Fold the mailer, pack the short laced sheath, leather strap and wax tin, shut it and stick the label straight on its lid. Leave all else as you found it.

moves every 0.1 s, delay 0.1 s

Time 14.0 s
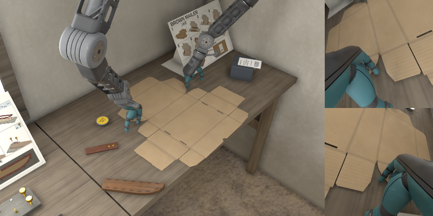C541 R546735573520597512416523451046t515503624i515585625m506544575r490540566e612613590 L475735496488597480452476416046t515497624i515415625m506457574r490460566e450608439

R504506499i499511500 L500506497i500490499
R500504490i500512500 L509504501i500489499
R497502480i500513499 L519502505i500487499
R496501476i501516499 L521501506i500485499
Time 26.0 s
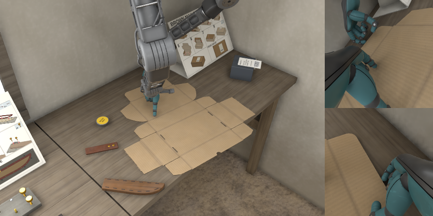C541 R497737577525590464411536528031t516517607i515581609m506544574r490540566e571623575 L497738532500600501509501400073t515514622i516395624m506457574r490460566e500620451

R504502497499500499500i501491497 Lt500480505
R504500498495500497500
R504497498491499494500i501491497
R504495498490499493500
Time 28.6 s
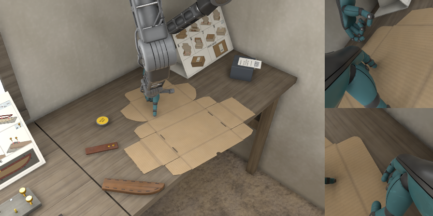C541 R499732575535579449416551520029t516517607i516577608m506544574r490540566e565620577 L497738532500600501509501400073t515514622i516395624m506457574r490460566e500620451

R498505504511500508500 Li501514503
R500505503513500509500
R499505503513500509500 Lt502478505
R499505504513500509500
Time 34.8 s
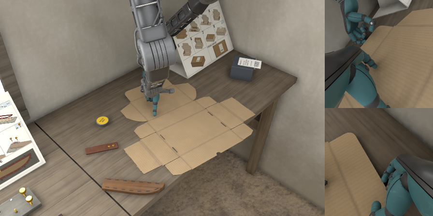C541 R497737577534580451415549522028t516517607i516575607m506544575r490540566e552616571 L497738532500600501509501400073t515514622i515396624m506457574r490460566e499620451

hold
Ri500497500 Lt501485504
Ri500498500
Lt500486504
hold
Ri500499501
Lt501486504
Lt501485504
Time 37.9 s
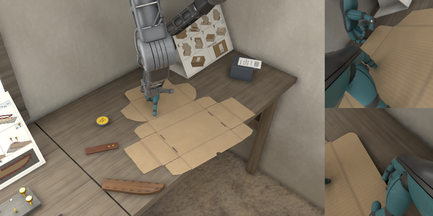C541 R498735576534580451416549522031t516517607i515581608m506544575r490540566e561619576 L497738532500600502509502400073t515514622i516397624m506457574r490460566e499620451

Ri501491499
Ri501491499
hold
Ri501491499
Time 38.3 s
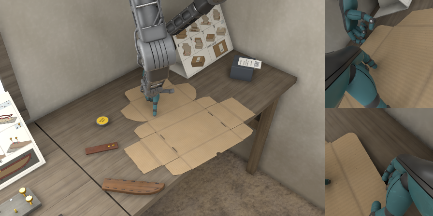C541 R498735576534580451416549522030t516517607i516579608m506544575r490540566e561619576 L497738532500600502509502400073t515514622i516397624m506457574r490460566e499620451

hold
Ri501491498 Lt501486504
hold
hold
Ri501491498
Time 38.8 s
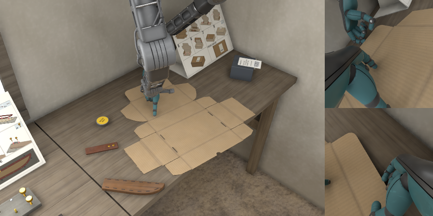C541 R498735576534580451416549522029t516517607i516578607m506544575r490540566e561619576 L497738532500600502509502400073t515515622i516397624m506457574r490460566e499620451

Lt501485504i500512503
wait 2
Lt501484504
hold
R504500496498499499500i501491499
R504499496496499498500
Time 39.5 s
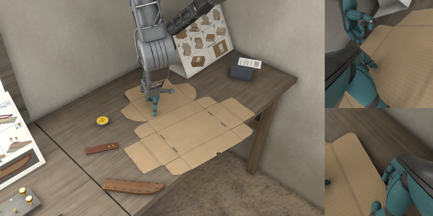C541 R498735576534580451416549522029t516517607i516578607m506544575r490540566e561619576 L497738532500600502508502400073t515514622i515397625m506457574r490460566e499620451

R503499497496499497500
R503499497495499496500 Lt501485503
R504499497 Li500512502
Ri501491498 Lt501486503
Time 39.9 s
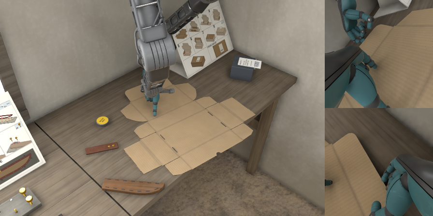C541 R498734577537576447417553519029t516517607i516577608m506544575r490540566e553616573 L497738532500600502508501400073t515514622i516397625m506457574r490460566e499620451

hold
R503501496499500499500
Ri501492497
Lt501487503
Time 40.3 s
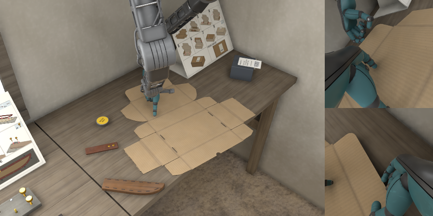C541 R498734576537576446418554519029t516517607i516576608m506544575r490540566e552616573 L497738532500600502508501400073t515514622i516396624m506457574r490460566e499620451

R503500497i501493497
R503499497498499500500 Li499513503
R503498497498499499500i501494498
R503498497
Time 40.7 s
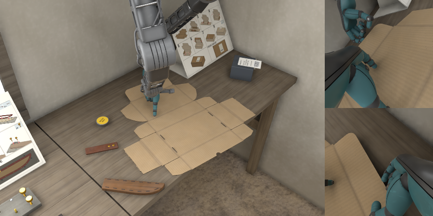C541 R498733576537575446418554519028t516517607i516576607m506544575r490540566e552616573 L497738532500600501508501400073t515514622i515396624m506457574r490460566e499620451

R503498497i501494498
hold
R502500498
R502500498i501495499 Lt502488503
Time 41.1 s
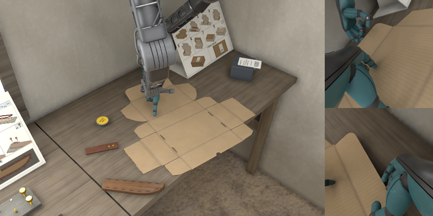C541 R498733576538575446418555518028t516517607i516576607m506544575r490540566e555617575 L497738532500600501508501400073t514514622i515396624m506457574r490460566e499620451

hold
hold
R502499498498500499500
R502497498
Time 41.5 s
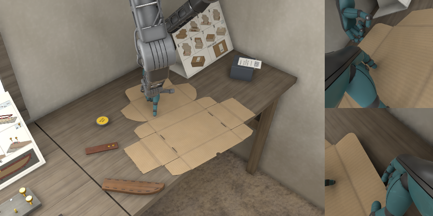C541 R498733576538575445418555518029t516517607i516577607m506544575r490540566e554617575 L497738532500600501508501400073t514514622i515396624m506457574r490460566e499620451

R502497497i501495499 Lt502488503i500512503
R502497498498499500500
R502498498
Lt502489503
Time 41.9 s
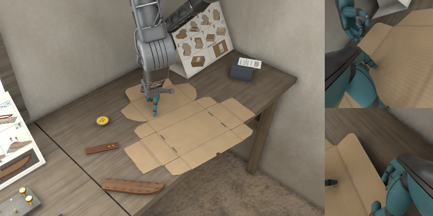C541 R499731576539573444419556517029t516517607i516577608m506544575r490540566e555617575 L497738532500600501508501400073t514514622i515397624m506457574r490460566e499620451

hold
Li500512503
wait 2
Ri501495498
hold
Lt502489503
R501499498 Lt503489503
hold
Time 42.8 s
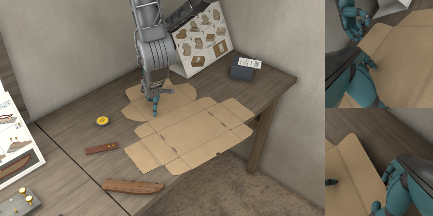C541 R499731576539573444419556517029t516517607i516577607m506544575r490540566e555617576 L497738532500600502508502400073t514515622i515397625m506457574r490460566e499620451

Lt503490503
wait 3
Lt502490502
hold
Lt502491502
hold
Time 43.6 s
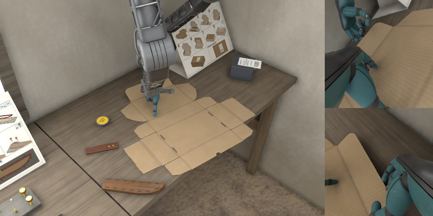C541 R499731576539573444419556517029t516517607i516577607m506544575r490540566e556617576 L497738532500600502508502400073t515515622i515397625m506457574r490460566e499620451

Lt502493502
Lt502493501
hold
Lt502493501
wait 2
R501498498502499501500i501495499
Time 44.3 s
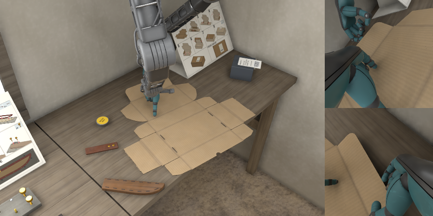C541 R499731576539573444419556517029t516517607i516577607m506544575r490540566e556617576 L497738532500600501508501400073t515515621i515397624m506457574r490460566e499620451

R504495494505499503500
R506492490506499505500i501495499e545506522
R509491486508499506500e544503520
R511491482510500507500
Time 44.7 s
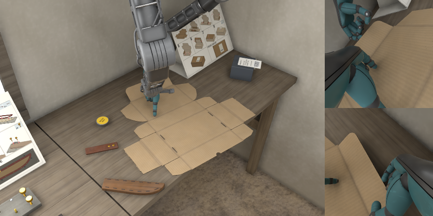C541 R500729575535580451416550521029t516517607i516577607m506544575r490540566e568619581 L497738532500600501508501400073t515515621i515397625m506457574r490460566e499620451

R514494479509500507500
R515499477507499506500
R516503477508499506500i501496501
R515502478510499507500
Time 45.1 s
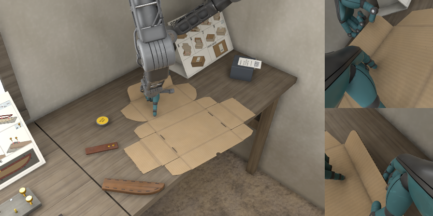C541 R503727568526589463412538528028t516517607i516576607m506544574r490540566e583620585 L497738532500600501508501400073t515515621i515397625m506457574r490460566e499620451

R516503478512499508500
R517505477513499509500i500497500
R518507477512499509500
R518510478511499507500t501501500i501497500
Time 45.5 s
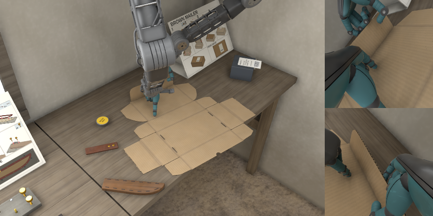C541 R507727563513597481407519533028t516517607i516576608m506543572r490540566e596623578 L497738532500600502508501400073t515515621i515397625m506457574r490460566e499620451

R512509485507503503500t501505500i500499500
R503506496501507498500
R496503504497509496500t500505499i500501500e490502499
R493502506497510495500t501505499i500501500
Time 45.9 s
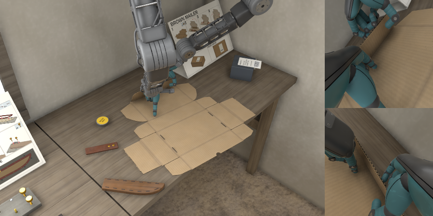C541 R509729559509599487409514540024t517521607i516576607m506543572r490540566e602626568 L497738532500600501508501400073t515515621i515397625m506457574r490460566e499620451

R493502506497511494500t501509500 Li501512502
R493502505496513493500t501505501i500499500
R492501506496514492500t499501499i501491498m500500499r500500498 Li501512503
R491501506496514492500t500507496i502484495m500500497r500500497
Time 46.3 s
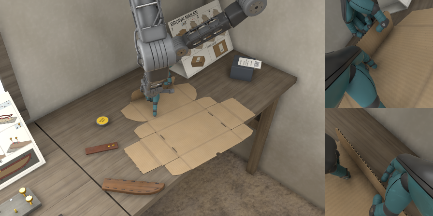C541 R506729561515597480419524554017t517528607i516576607m506544574r490540566e596627567 L497738532500600502508501400074t515515621i516397624m506457574r490460566e499620451

R491501506496514492500t501512494i503482493r500500497
R492502506496513492500t502519492i503482492m500500497r500500497
R493503507497511492500t502516494i502486495m500500497r500500497
R493503507497510492500t502513495i502489498m500500497r500500497
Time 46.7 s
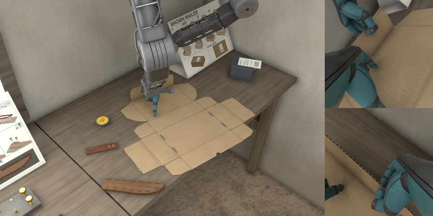C541 R502730564521593470435536567000t518539602i520556601m506544570r490540562e588628565 L497738532500600501508501400073t515515621i516397625m506457574r490460566e499620451

R493504506497509493500t502515493i502489498m500500497r500501497 Li500512502
R493505504497507494500t502518490i502489497r500501497
R494506502498505495500t502520487i502488495m500500497r500501497
R496506501t503521486m500500497
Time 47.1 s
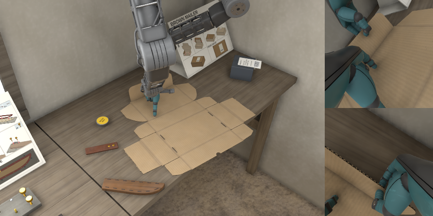C541 R500730567526589463448545572000t518537604i520552603m506546569r490541558e579628564 L497738532500600502508502400074t515515621i515397624m506457574r490460566e499620451

R497507500500500499500m500500497r500501498
R497507500m500500497
R497506499500500500500m500499498r500501499 Lt503493502i501512503
Rt503521487i502489493m500499499
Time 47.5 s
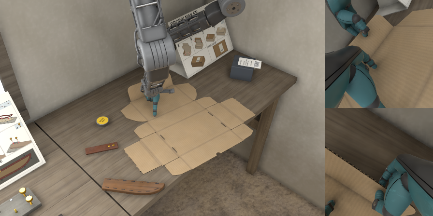C541 R499731569527588461450547572000t517537604i520552603m506550568r490542556e575627565 L497738532500600502508502400074t515515621i515397624m506457574r490460566e499620451

R500505495i502488492
Lt503492502
hold
L500507494
L500499494
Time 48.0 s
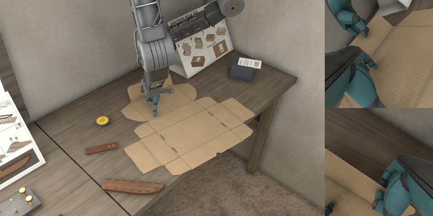C541 R498731570527588461450548572000t517537605i520552604m506550568r490543556e574627565 L497738532500600502508502400074t515516621i515398624m506457574r490460566e499620451

L500491494
L500485494t501499501
L496485482500502499500t499503501i500493499
L491492458500504496500t498504500i499487497
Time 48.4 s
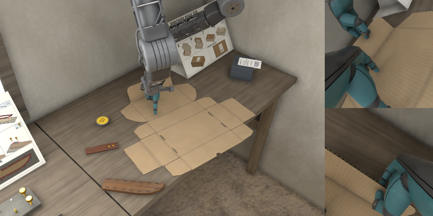C541 R498731569527588461450548572000t517537605i520551604m506550568r490543556e574627564 L497734531500600500509500400061t517509623i516408627m506457574r490460566e501618448

L487498439499506494500i499489497
L487500435499506493500i500494498
L486500435500506493500
L486500434500506493500
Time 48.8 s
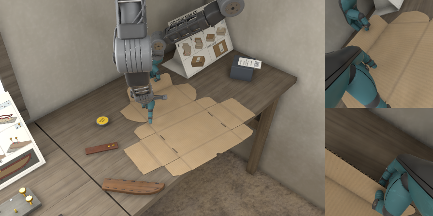C541 R498731569527588461450548572000t517537605i520551604m506550568r490543556e574627564 L492732509507600499501499400072t516513623i515395624m506457574r490460566e481611433

L486500434500507493500
L487500434499507493500
L486500434499506493500
L486500434499506493500
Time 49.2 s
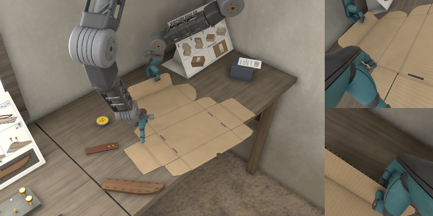C541 R498731569527588461450548572000t517537605i520551604m506550568r490543556e574627564 L487731480517598498491499400072t515513623i516395624m506457574r490460566e457601428

L487506444500506494500
L491515458500504495500
L496518475
L499515490499501499500
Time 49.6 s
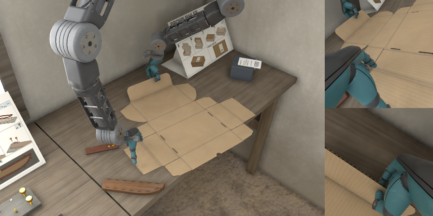C541 R498731569527588461450548572000t517537605i520551604m506550568r490543556e574627564 L481734456526597496483500401072t515513623i516395624m506457574r490460566e449601431

L500512498
L500510500
R503493495503499502500 L501509499
R506475492508499505500e533505504
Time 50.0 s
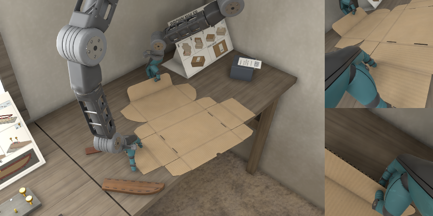C541 R498731569527588461450548572000t517537605i520551604m506550568r490543556e574627564 L481738454527596496482501402073t516513623i516393623m506457574r490460566e451605435

R508461490512500508500t504524484i503484489m500499499e544504503 L502508500t498499500i498502501
R511457487513500509500e544502499 Li498503501
R513458484513500509500t504524484i504483488m500499499 Li498504501
R514460481512500509500 Lt498499500i498504501
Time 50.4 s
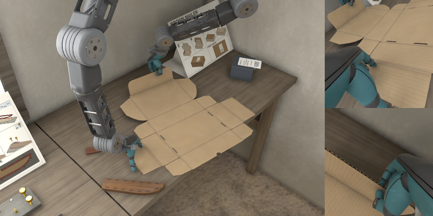C541 R500718565518595475446531578000t517539606i520553605m506549567r490543556e590628565 L481738454527596496482501402074t516513623i517392623m506457574r490460566e451605435

R515462479511500508500 Lt498498501i497504501
R517464477511499508500i504482486m500499498 L501508500t498497501
R518466475511499508500e527497491
R520468472511500507500e525497490 Lt497496501i497504501
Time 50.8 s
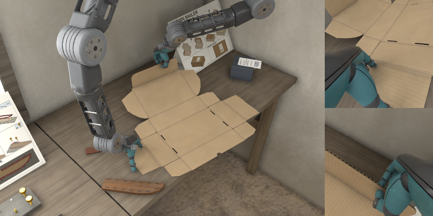C541 R506701557505600492443510582000t517539607i519553606m506548566r490543556e605628561 L481738454527596496482501402074t516514622i516394623m506457574r490460566e451605435

R521471470511500507500t504523482m500499499e523496487
R523474467511500507500e523495485
R524476466510499507500e521495485 Lt497495501
R524477465510499507500m500499498e519495485
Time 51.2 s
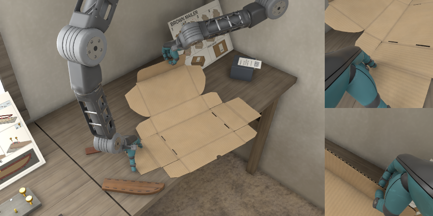C541 R514688546494599509443489582000t517539607i519553606m506546564r490543556e615626556 L481738454527596496482501402074t515514622i515394623m506457574r490460566e451605435

R525482464510500507500e516496484
R526489462510500507500e513496483
R521496470507499505500 Lt498494501i498505501
R511500485
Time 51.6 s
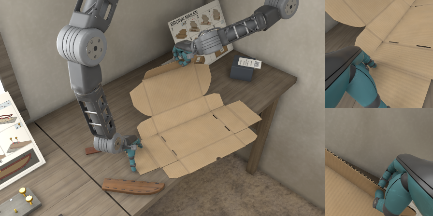C541 R524680532483596524446471579000t517539607i519554606m506545563r490543556e622624549 L481738454527596496482501402074t515514622i515394623m506457574r490460566e451605435

Lt498493501
hold
Lt497494501
R508500488502499501500
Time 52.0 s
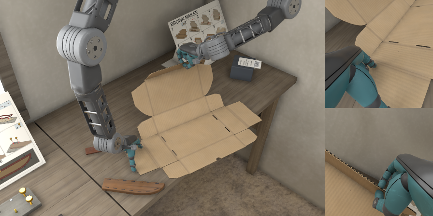C541 R526680529481594527446467578000t517539607i519554605m506545563r490543556e623624547 L481738454527596496482501402073t516513622i515394623m506457574r490460566e451605435

R519498473506499503500
R527497462508499505500
R528498460509499506500i504482489 Li498505502
R514500480504499502500t502512493i502491496
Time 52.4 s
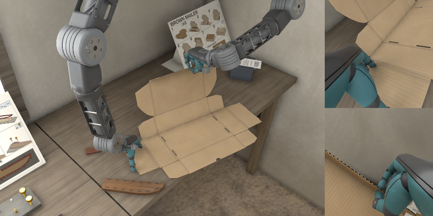C541 R534678518475590536449456574000t517538608i519554605m506545563r490543556e625623542 L481738454527596496482501402073t515513622i515394623m506457574r490460566e451605435

R492503512496500496500t500500499i500500501e498502509 Lt497494501
R477505535492500493500t500498499i500502500e495504521 Li498508502
R473505539490499492500t500497499i500504501
R474504538489499492500t500488498i499512501m500499503r500499503 Li498509503
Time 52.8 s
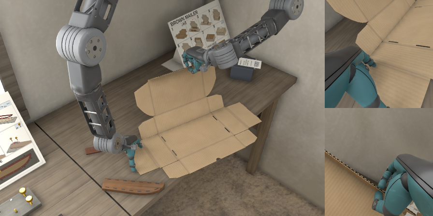C541 R529680523479593531447463576000t517536608i519556605m506545562r490543556e624623544 L481738453527596496482501402073t515512622i515392623m506457574r490460566e450605434

R474504540490500493500t500490501i498511502m500498507r500499505
R477507536490500493500t499490499i497516501m500498507r500499505e488504518 Li499510503
R480512531491500493500t498486502i497517504m500500507r500499505e486504516
R483516527491500494500t498488502i498511503m500500505r500499505e486504513 Li499511503
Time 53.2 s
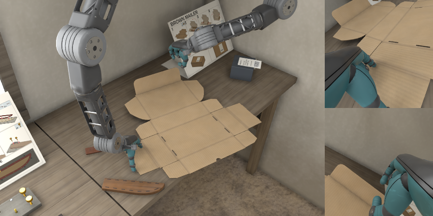C541 R519683538490598515444482580019t517524607i517572607m506543570r490542561e620625551 L481738453527596496482501402073t515513622i515392623m506457574r490460566e450605434

R485518524491500494500t499494501i500501500r500499504e486504511 Li498511503
R486519522492500494500t500495504i500505507e485503510
R488519519493500495500t500493508i500505508m500500501 Li498512504
R490518517494500496500i499506507r500500501 Lt496495501
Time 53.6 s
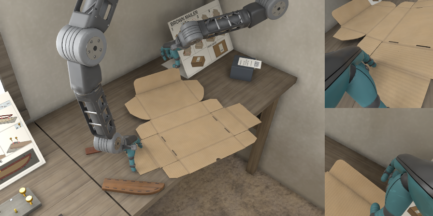C541 R512691547499600503443497582035t516513611i515582614m506543574r490540565e614626556 L481738453527596496482501402073t515513622i515392623m506457574r490460566e451605435

R491517517495500497500t500498503i500501501
R493501512496500497500t500497506i500503507 Li499511503
R497477506t501496507
R509470509499498500500t499496506i500504505
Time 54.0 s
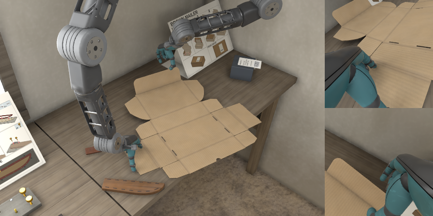C541 R509694553503600496443505582044t516507620i515588622m506543574r490540566e609627559 L481738454527596497482501402073t515514622i515395624m506457574r490460566e451605435

R525480519499495500500t500498503i500502502e528487522
R538490528499493499500t500499501e539479530 Lt496493501
R544497532499492500500e544471531
R546500534499491500500t499499500
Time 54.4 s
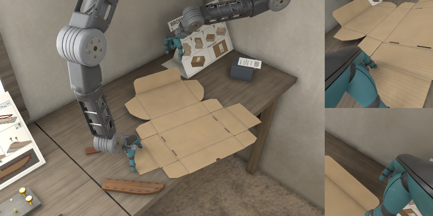C541 R520686561504600494436507577048t516504624i515591625m506543574r490540566e620622567 L481738454527596497483502402073t515514622i515396624m506457574r490460566e451605435

R546501535499491500500 Li498509502
R545502534498491500500 Li498508502
R544504532498491500500
R537517522497494505500
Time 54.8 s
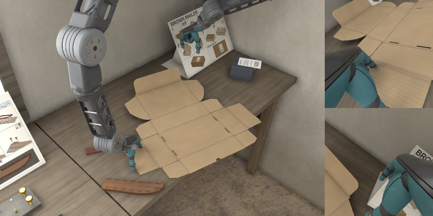C541 R540686576505600493426508567049t515503624i515590625m506543574r490540566e638605578 L481738454527596496483501402072t515513622i515396624m506457574r490460566e451605435

R529537506494498513500
R523548495493501516500
R520549492493501517500 Li498507502
R516544492493501515500
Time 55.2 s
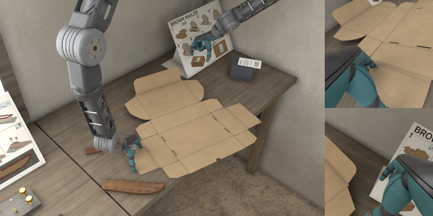C541 R551702578487598485424499564049t515503624i515590625m506543574r490540566e647598576 L481738454527596496482501402072t515513622i515396624m506457574r490460566e451605435

R514534493494500512500 Li499506501
R510527495496500509500
R513526495497500507500 Li499506501
R513523496497501506500e479521441 Lt497495500
